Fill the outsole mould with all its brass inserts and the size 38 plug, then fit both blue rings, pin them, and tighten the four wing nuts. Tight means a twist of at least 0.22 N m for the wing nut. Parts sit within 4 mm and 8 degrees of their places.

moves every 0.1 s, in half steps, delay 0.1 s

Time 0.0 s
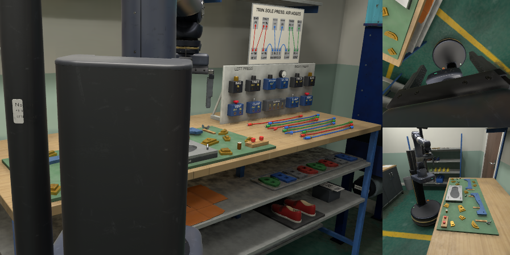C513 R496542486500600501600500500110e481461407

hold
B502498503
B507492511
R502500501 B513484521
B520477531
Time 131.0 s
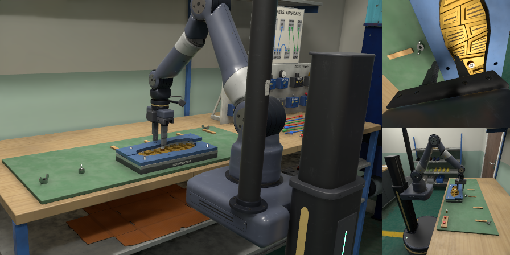C513 R473597588500600500563501422042e512477544

R504504498
hold
R501498498
hold
hold
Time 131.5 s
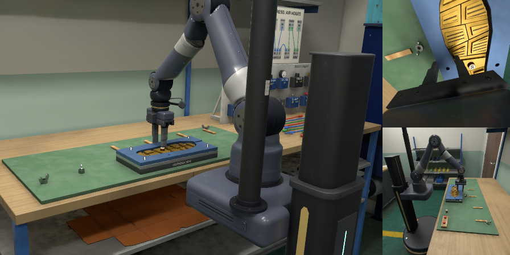C513 R473598588500600500563500422042e512478544

hold
R503498499500500500510
R503498499500500500505
hold
hold
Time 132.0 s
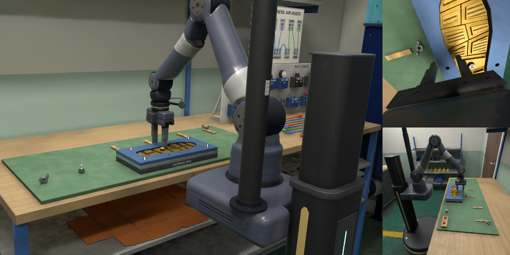C513 R474598588500600500563500422046e512478545

R501492498
R501478498
R508468503
R517470507500498500500
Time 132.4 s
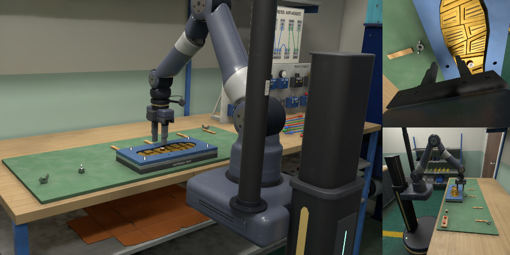C513 R474595588500600500563500422047e513477544

R542480517500496500481
R573492528500492500500
R598498541500490500500
R615498547500488500500
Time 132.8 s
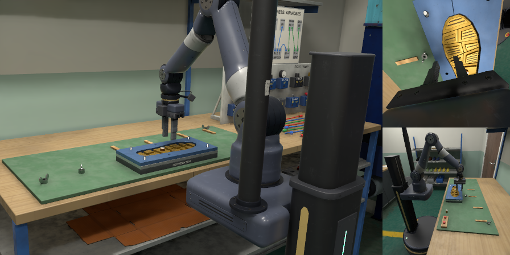C513 R482592591500600500565501424037e518474543

R621498549500486500500
R621498549500486500500
R621500549501488498500
R620500551501488498500
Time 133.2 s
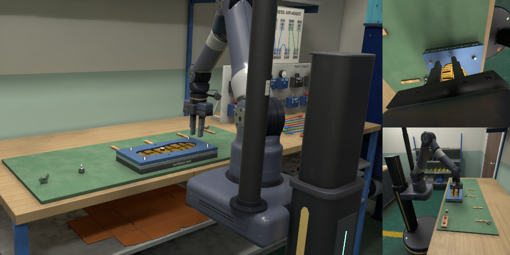C513 R511592603499600500573501432028e530473547

R625500551501486498500
R623500550501486498500
R623498550501488498500
R620498551501488498500
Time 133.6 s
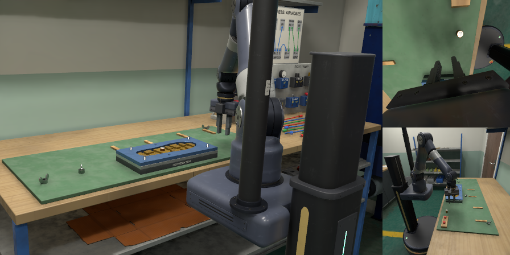C513 R538592614499600500580501439028e542475553

R619500550501486498500
R609500546499488497500
R586500537499492497500
R555504523500494500500
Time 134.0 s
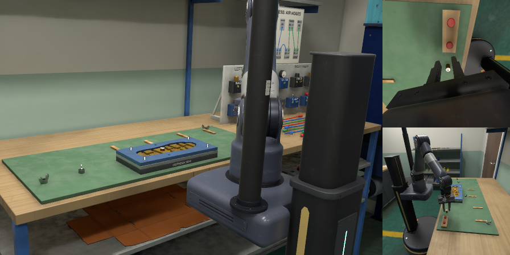C513 R562591625500600500585500447028e553479559

R526504511
R509502504
R500500500501500498500
hold
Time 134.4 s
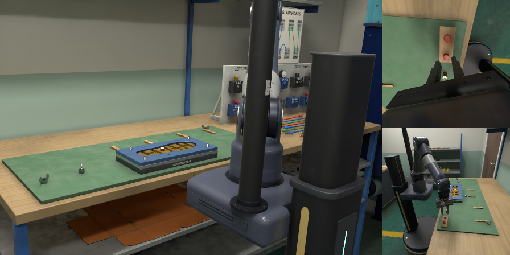C513 R567592627500600500586500448028e557482562

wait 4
R498500499
hold
hold
hold
R501516498500500500497
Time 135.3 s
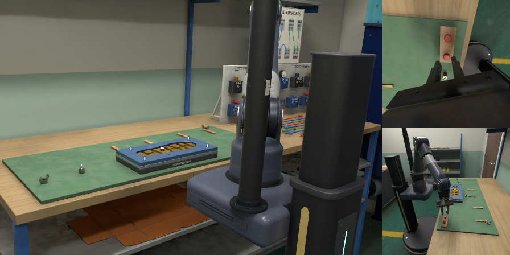C513 R567592627500600500586500448028e556482562

R501532498
R501538498
R501532498
R499520497
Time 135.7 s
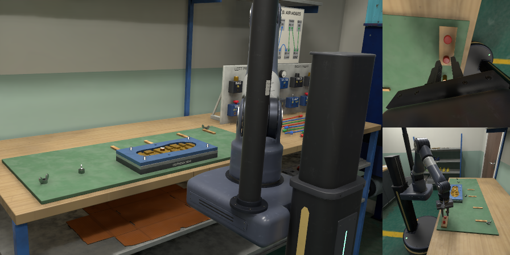C513 R567598627500600500586500448025e557484565

R498510499
hold
hold
R501498498500500500484
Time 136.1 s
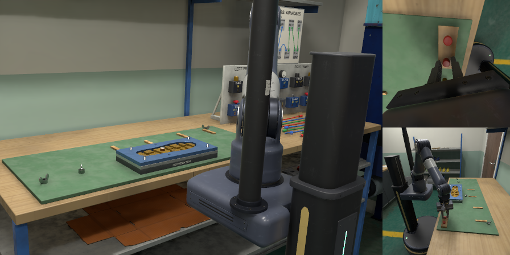C513 R567601627500600500586500448025e557485566

hold
hold
hold
hold
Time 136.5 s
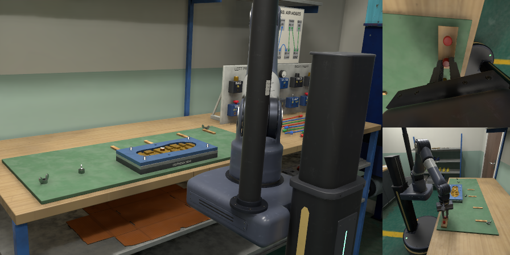C513 R567601627500600500586500448017e557485566

hold
R500482500
R498462499
R496444495
R490436490
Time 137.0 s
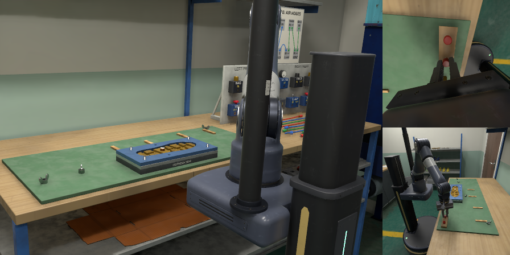C513 R567599627500600500586500448016e557484564

R471446475
R448466455
R423482435
R409494423
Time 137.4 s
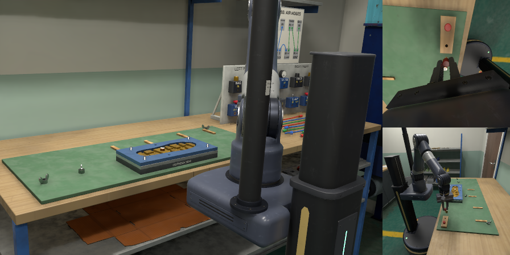C513 R561587622500600501586500448016e553476556

R401498418
R401500415
R402500416
R401500415
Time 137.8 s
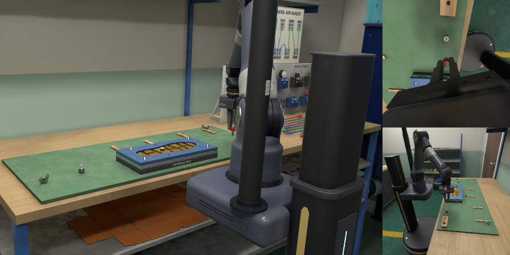C513 R540586605501600501586500448016e544470544

R401500418
R403500419
R401500418
R401498418
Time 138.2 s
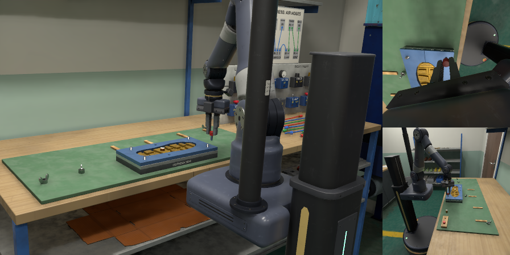C513 R519586587501600501586500448016e537466533

R401498418
R404500420
R409502423
R418506432
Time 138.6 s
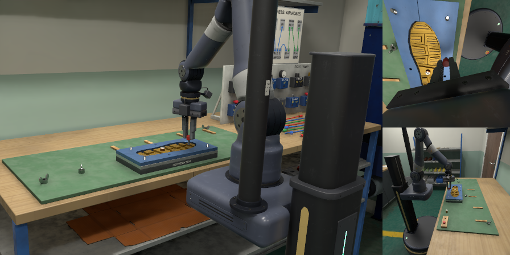C513 R498586569500600501586500448016e531464525

R442510453
R465510474
R483506489
hold
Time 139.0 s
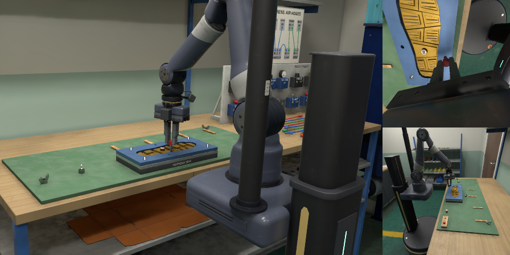C513 R485588558500600500586500448016e526465523

hold
R502500501
hold
R502500501
R503500502
hold
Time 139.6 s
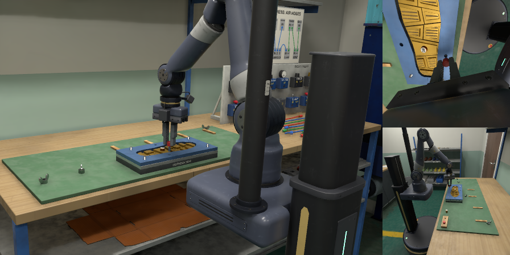C513 R484589558500600500586500448016e525465523

hold
R502500501
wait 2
R500502500
R500506500
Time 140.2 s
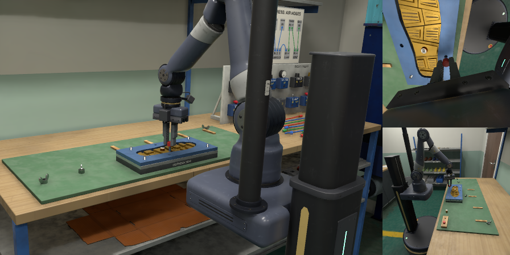C513 R484589558500600500586500448016e525465523

R500508500
R500510500
R501510498
R503510499
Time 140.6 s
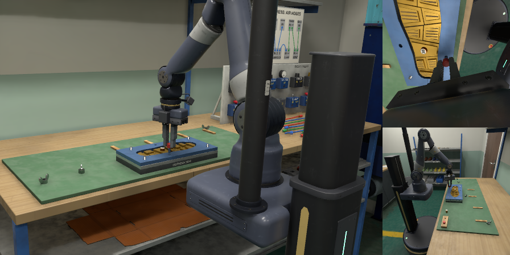C513 R484590558500600500586500448016e524466524

R502510501
R502510501
R502510501
R503510499
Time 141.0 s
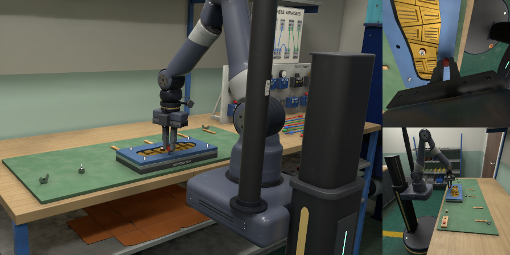C513 R484593558500600500586500448016e522467526

R503510499
R503510499
R502510501
R502510501
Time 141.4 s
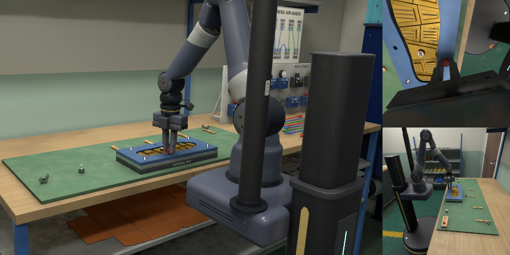C513 R484595558499600500586500448016e521467527

R502508501
hold
hold
R502500501
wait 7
R502500501500500500510
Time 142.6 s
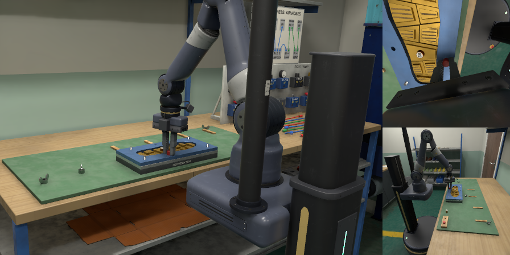C513 R484597558500600500586500448016e520468528

R502500501500500500508
hold
hold
R501496498
R501484498
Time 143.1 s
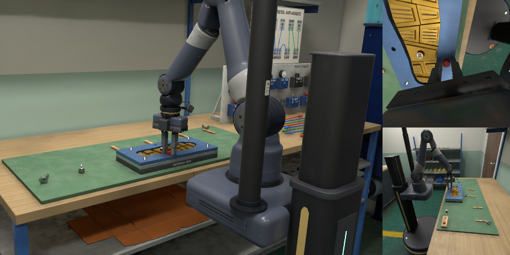C513 R484597558500600500586500448024e520468528

R503474502502500501500
R513474509
R527482521500500500504
R553492543
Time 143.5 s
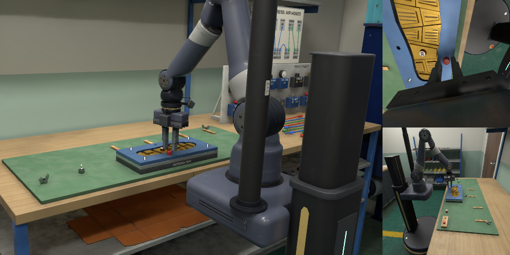C513 R485592559499600501586501448024e523466525

R577498565
R595500577
R605500584
R609500589
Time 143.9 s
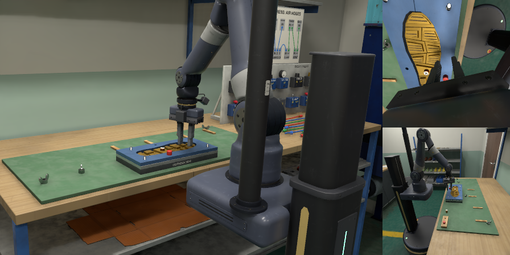C513 R500591571499600500586501448028e530466530

R607498588
R607498588
R609500589
R607500588
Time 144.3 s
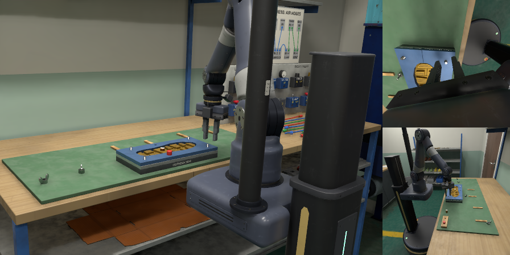C513 R520591588499600500586501448028e538468539

R609500589
R609500589
R605500587
R609500589
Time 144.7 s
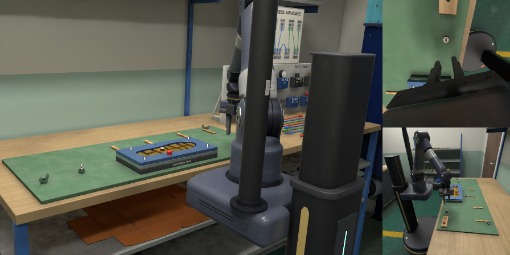C513 R546591609499600500586501448028e547473550

R607500588
R596500580
R583502569
R559506548
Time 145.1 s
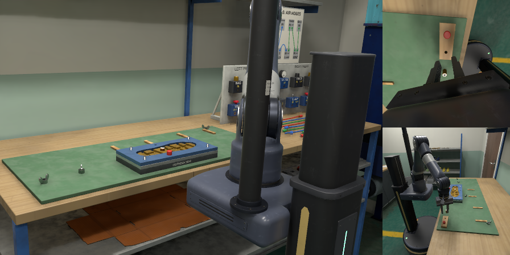C513 R568591628499600500586501448028e557482562

R534510525
R512506511
hold
hold
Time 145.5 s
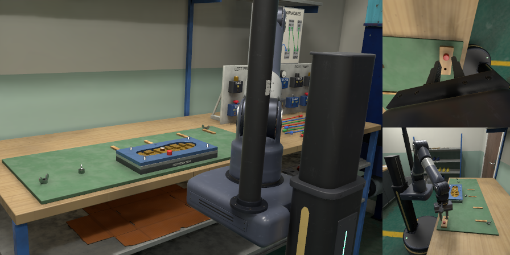C513 R577592635500600500586500448028e562487567

hold
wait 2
R498498496
hold
hold
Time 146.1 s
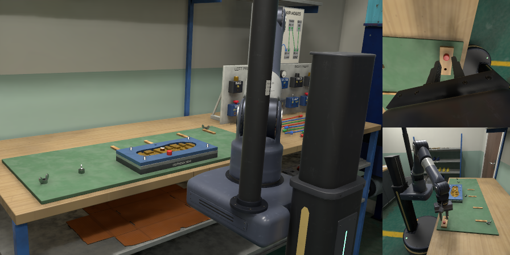C513 R577592635500600501586500448028e561487567

R498502499500500500497
R499516497
R499530497
R501536498
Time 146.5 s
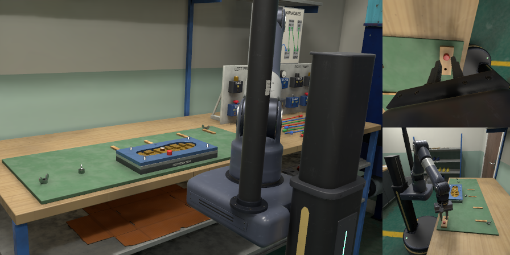C513 R577594635500600500586500448025e561487567

R500532500
R500520500
R498510499
hold
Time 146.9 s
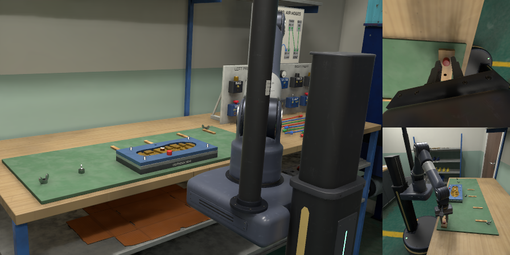C513 R577600635500600500586500448025e562490570

hold
R501498498500500500483
hold
hold
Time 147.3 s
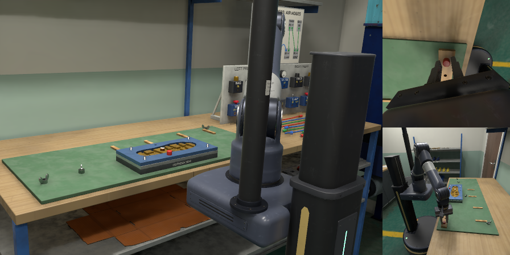C513 R577601635500600500586500448023e562490570

hold
hold
hold
R498480499
R498458499
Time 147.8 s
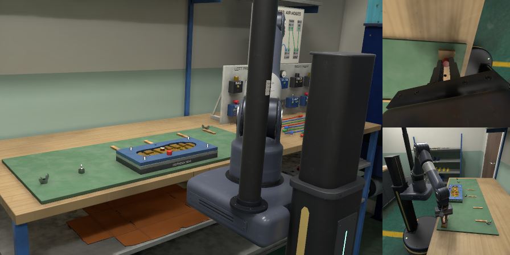C513 R577601635500600500586500448016e562490570

R493436495
R484432491
R459446479
R427466465
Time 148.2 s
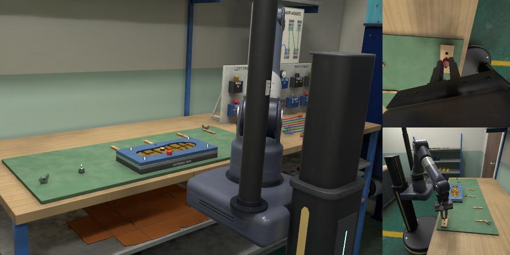C513 R576591634500600501586500448016e560485565

R401484454
R383494444500500500500
R374500440
R374500440
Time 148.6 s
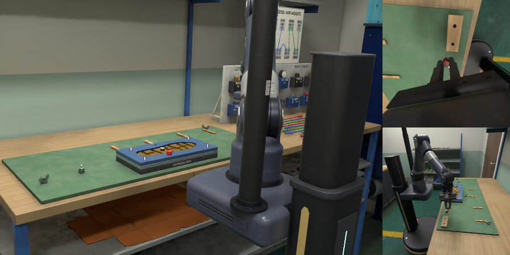C513 R555585625501600501586500448016e550477557

R374500440
R376498440
R374498440
R375500441
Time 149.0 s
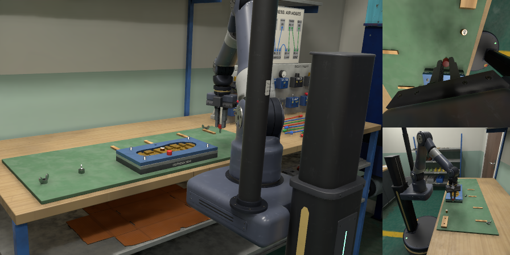C513 R531585614501600501586500448016e539472549

R375500441
R375500441
R375500441
R377500442
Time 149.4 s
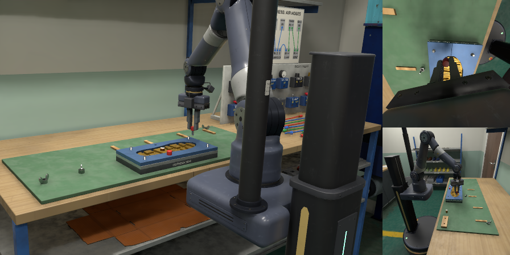C513 R501585599500600501586500448016e528471542

R382504446
R395510452
R429512469
R459512482
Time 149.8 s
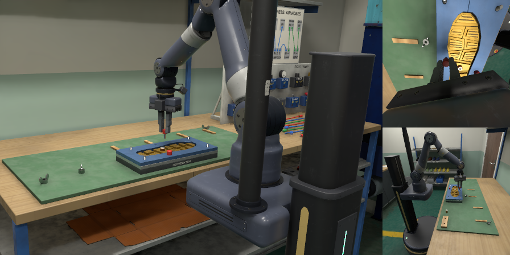C513 R476586588500600501586500448016e517473539

R484508491
hold
hold
hold
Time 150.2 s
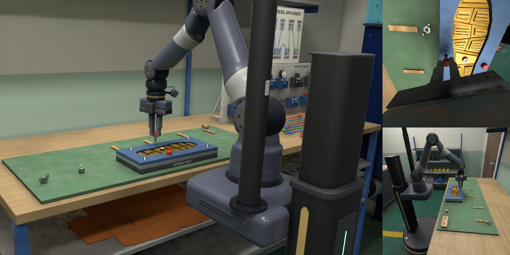C513 R470588585500600500586500448016e514474539

hold
hold
R503500502
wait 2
R503498499
hold
R503500499
R501504498
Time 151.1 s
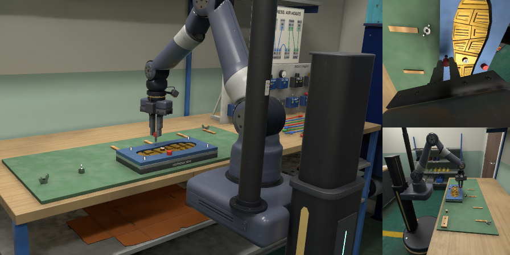C513 R470588585500600500586500448016e514474539

R501508498
R501510498
R502510501
R502510501
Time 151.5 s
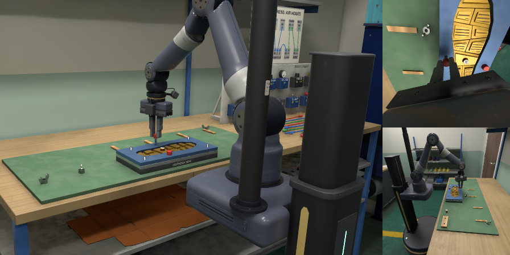C513 R470590585500600500586500448016e513475540

R501508498
R501508498
R503510499
R503510499
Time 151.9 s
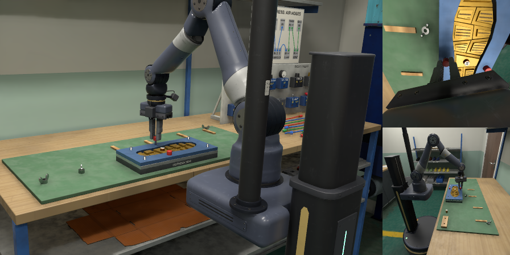C513 R470592585500600500586500448016e512476541

R503510499
R502510501
R502510501
R501508498
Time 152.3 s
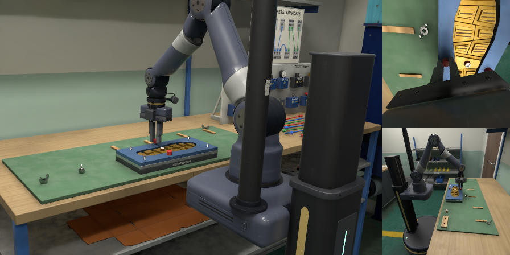C513 R470595585500600500586500448016e511477542

R501508498
hold
hold
R502500501500500500510
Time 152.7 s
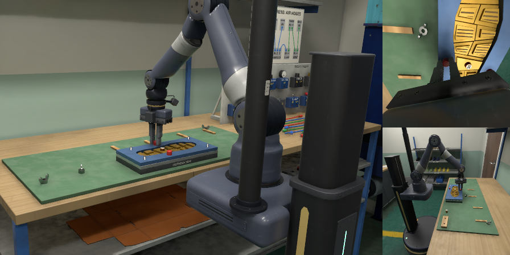C513 R470596585500600500586500448016e511477543

R503500499500500500508
R503500499
hold
R500496500
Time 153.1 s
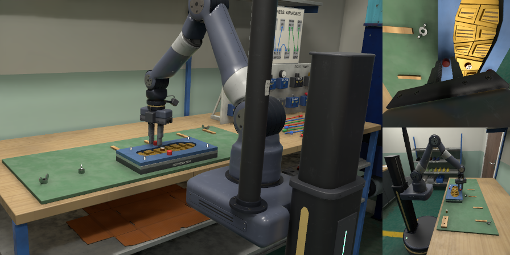C513 R470596585500600500586500448024e511477543

R500484500
R499472497
R492472490
R481480478500498500505
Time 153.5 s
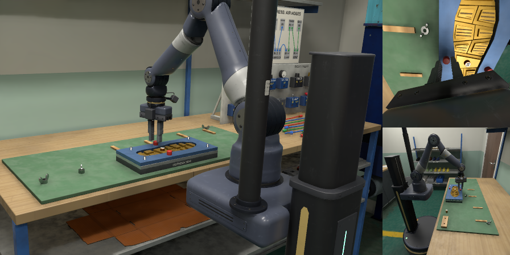C513 R470593585500600500586500448024e512476541

R456490455500496500500
R433496432500496500500
R415500415500494500500
R409500406499494502500
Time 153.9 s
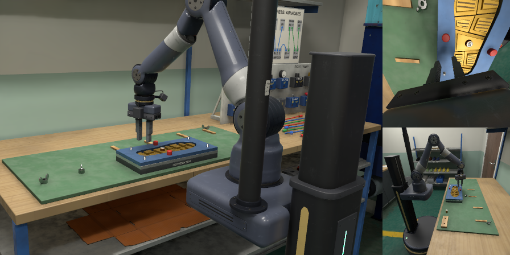C513 R458591574500600501587500451029e509476536

R406498404499494502500
R406498404499494502500
R403498405499494502500
R403500405500494500500
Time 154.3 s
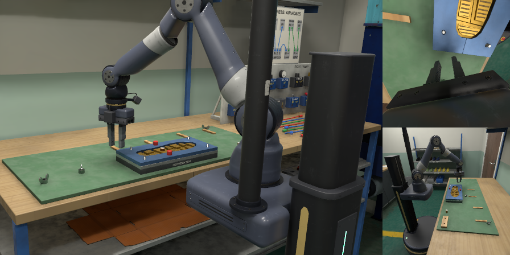C513 R438591553500600500589500455029e499478528

R406500404500494500500
R404498403499494502500
R403498405499494502500
R408500408499494502500
